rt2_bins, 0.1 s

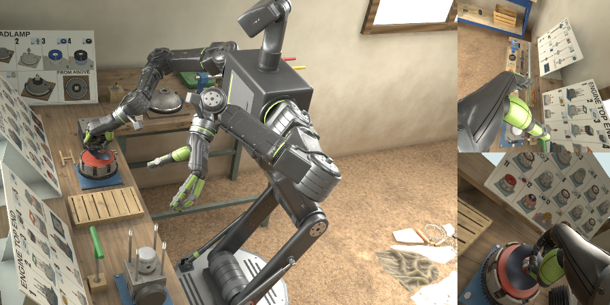R 506 -214 109, 25 -3 -97, 97 -1 25, 0, tips 17 37 107, 20 48 106, 7 45 65, -10 42 58, -22 41 53. L 475 389 430, 79 -3 -61, 19 -94 29, 96, tips 15 12 123, 21 -106 124, 4 -106 125, -13 -107 122, -28 -104 102. Base. Camera 808 1262 1186, -40 -72 -57, -91 40 14

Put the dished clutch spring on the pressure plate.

0 128 128 128 128 128 128 255 128 125 129 127 134 129 128 128 128 128 128 128 128 127 131 128 128 128 128 128 128 0 128 128 128 128 128 128 128 128 128 128 128 128 128 128 128 128 128 128
